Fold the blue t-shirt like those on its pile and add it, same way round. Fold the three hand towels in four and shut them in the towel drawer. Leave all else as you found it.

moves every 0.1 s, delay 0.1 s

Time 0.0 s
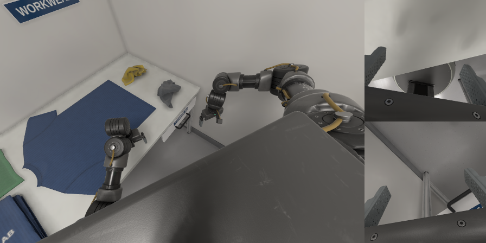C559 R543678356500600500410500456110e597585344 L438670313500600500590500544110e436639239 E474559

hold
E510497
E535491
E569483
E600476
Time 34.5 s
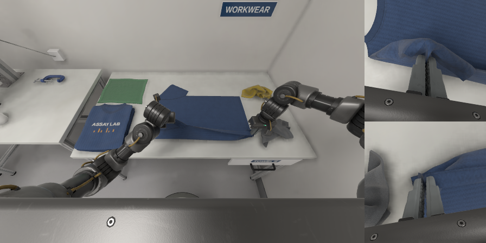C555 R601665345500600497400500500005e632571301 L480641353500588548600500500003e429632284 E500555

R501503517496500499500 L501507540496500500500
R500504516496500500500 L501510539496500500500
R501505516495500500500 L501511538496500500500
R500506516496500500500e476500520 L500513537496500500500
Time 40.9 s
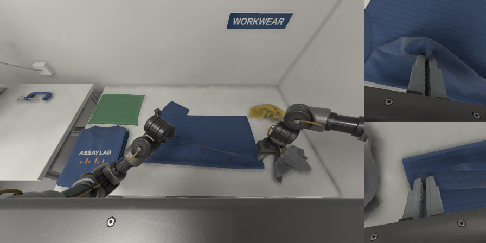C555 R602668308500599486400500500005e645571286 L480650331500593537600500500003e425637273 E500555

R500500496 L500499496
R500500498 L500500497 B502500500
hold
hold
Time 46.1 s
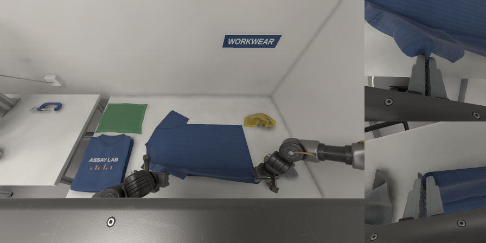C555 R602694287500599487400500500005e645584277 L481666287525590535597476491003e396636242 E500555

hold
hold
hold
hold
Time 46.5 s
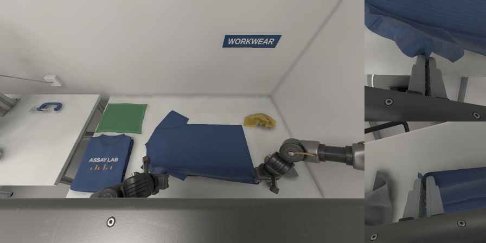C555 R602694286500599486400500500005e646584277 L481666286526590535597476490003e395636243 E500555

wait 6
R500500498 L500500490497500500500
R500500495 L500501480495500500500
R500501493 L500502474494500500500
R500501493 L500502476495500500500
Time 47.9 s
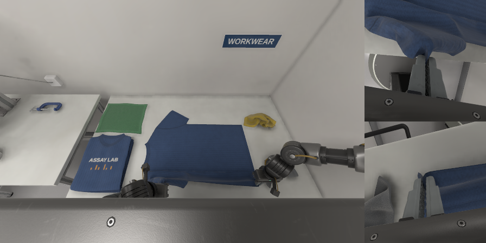C555 R602694283500599486400500500005e646585275 L481667275526593525597475493003e396636236 E500555

R500500496 L500502489
R500500497 L500501492
L499501496
R499500499
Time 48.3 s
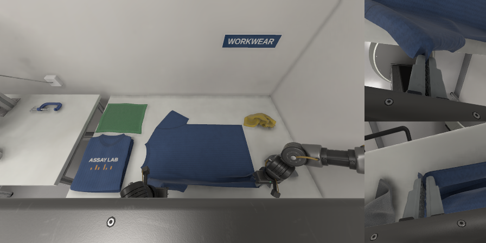C555 R602694282500599487400500500005e646585274 L481667270526595520597475494003e397637233 E500555

hold
hold
hold
hold
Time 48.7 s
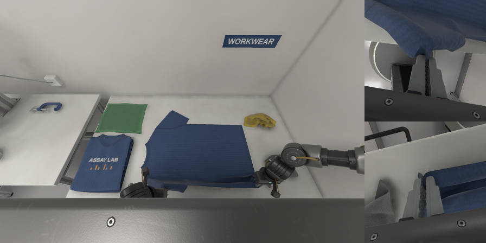C555 R602694282500599486400500500005e646585274 L481667270526595520597475494003e397637232 E500555

hold
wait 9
Le503501493
Le507502484
Le510503479
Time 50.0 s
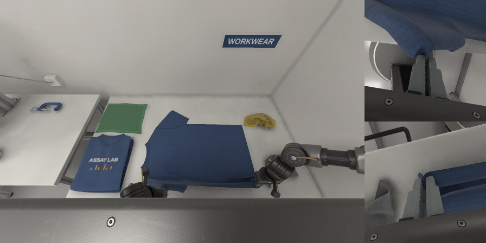C555 R602694282500599486400500500005e646585274 L481667270526595520597475494003e397637232 E500555

R501500503498501500500e497498508 L500500508501500502500
R501500507496501500500e494499513 L500500519501499504500
R500500511495500500500 L500500528501499505500
R499501512494500500500 L500501531501498506500
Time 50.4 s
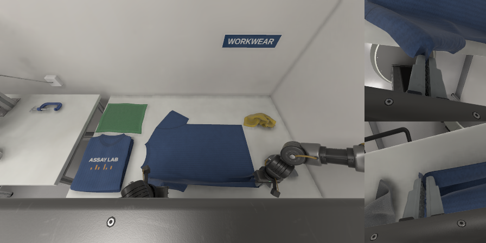C555 R602694283500599484400500501005e646584277 L481667273524595521597477494003e401638229 E500555

R500501511494500499500 L500501531502498506500
R500501510495500499500 L500502530502498506500
R500501509495500500500 L500502530502499506500
R500501509495500500500 L500502530501499506500
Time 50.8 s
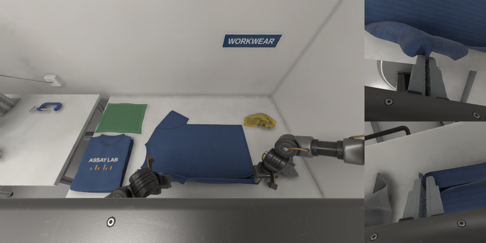C555 R602694287500597477400500501005e642585283 L481668285515596523599485496003e409641238 E500555

R500501509494500500500 L500505531499499507500
R500502508494500500500 L500508531495499507500
R500502507493500500500 L500513530493499507500
R500503506494500500500 L500516530492499507500
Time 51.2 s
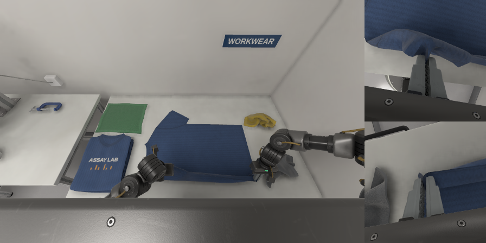C555 R602695290500595469400500501005e638587287 L481670297507598520600494498003e419643245 E500555

R500503507494499500500 L501521530492499508500
R500504507494500500500 L501523532492499508500
R501504507493500500500 L500525531491499508500
R501504506493500500500 L500526530492499507500
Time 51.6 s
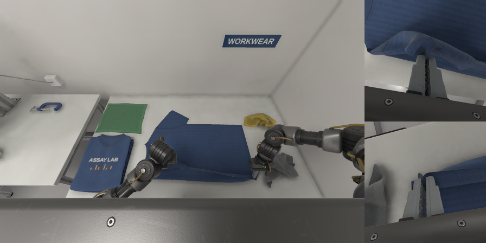C555 R602696293500592462400500501005e633589292 L481678308497600509600503499003e431644253 E500555

R501504506493500499500 L500525528492499507500
R500504506494500499500 L501523526492500508500
R500504506494500500500 L500520525492500507500
R500504507495500500500 L500519524492500506500
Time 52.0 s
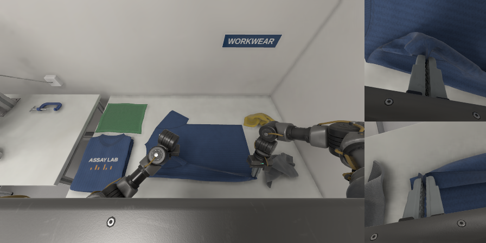C555 R603698295500589455400500501005e629591296 L481686317488599499599512499003e438643260 E500555

R500504507495500500500 L500517523492500505500
R500504507495500500500 L501516521492501505500
R500505507494500500500 L501515520492501504500
R500505507494499500500e476506515 L500515520492501504500
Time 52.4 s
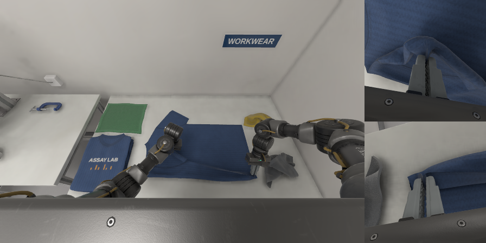C555 R603699298499585448400500501005e621594301 L481694327480597486598519497003e449638272 E500555

R500506507495500500500e475506516 L500514519492501504500
R500505508495500500500e474504515 L500514518492501505500
R500503506 L501509512
R500501503 L500504506498500502500
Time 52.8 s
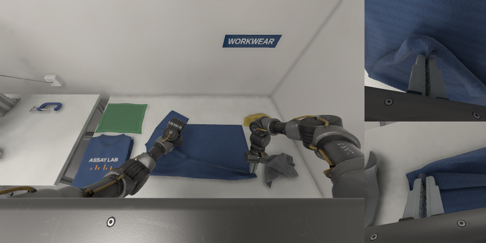C555 R603702300499582442400500501005e614596305 L482699333476594477597524493003e456632281 E500555

hold
L500499499500500500500
hold
hold
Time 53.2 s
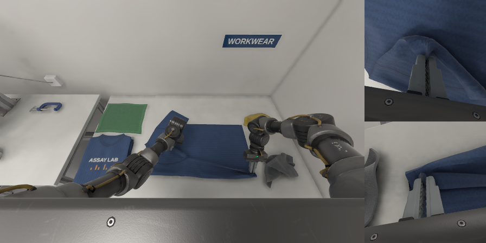C555 R603702301499581441400500501005e612596307 L482700335474593475597525493003e458630284 E500555

hold
R501501506 L499502503501500500500
R501502511501500500500 L499504506502500500500
R501504516502500500500 L499506508503500500500
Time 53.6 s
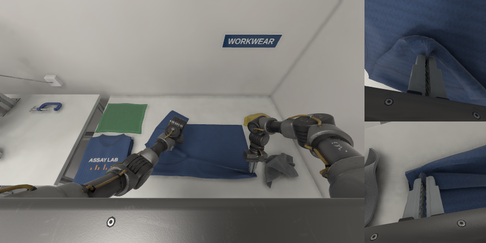C555 R603702302499581442400500501005e610597307 L481701335474594476597525493003e458630284 E500555

R501504516502500500500 L499506509504500500500
R501505516502500499500 L499507509504500500500
R502504515502500499500 L499506509504500500500
R502504516503500500500 L499506508504500500500
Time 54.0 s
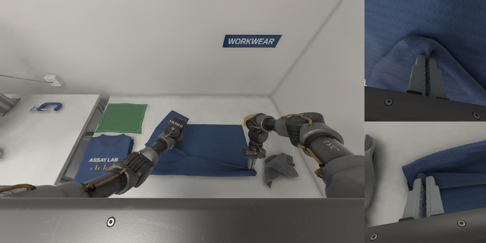C555 R603704308500582443400500501005e604598309 L481703339474595480597525494003e458629285 E500555

R502503515 L499505508
R500503511 L500504506502500500500
R500502505501499499500
hold
